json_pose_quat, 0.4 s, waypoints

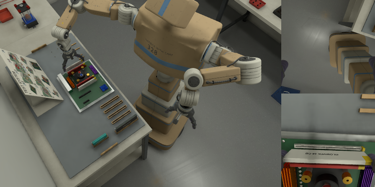R 291 -564 84, 1 2 -100, -94 35 0, 126, tips 0 -73 146, 0 71 146. L 369 254 360, 0 0 -100, 0 -100 0, 126, tips 0 75 146, 0 -74 147. Base. Camera 811 318 1388, -39 -26 -88, -54 84 0
{"right": {"position": [0.291, -0.564, 0.084], "rotation": [0.008, -0.570, 0.822, 0.004], "gripper": 0.126, "thumb": [0.000, -0.073, 0.146], "index": [0.000, 0.071, 0.146]}, "left": {"position": [0.369, 0.254, 0.360], "rotation": [0.001, -1.000, 0.000, 0.001], "gripper": 0.126, "thumb": [0.000, 0.075, 0.146], "index": [0.000, -0.074, 0.147]}, "base": [0.000, 0.000, 0.000]}

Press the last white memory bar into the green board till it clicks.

{"right": {"position": [0.290, -0.565, 0.075], "gripper": 0.112, "thumb": [0.000, -0.020, 0.149], "index": [0.000, -0.008, 0.133]}, "left": {"rotation": [0.000, -1.000, 0.000, 0.001]}}
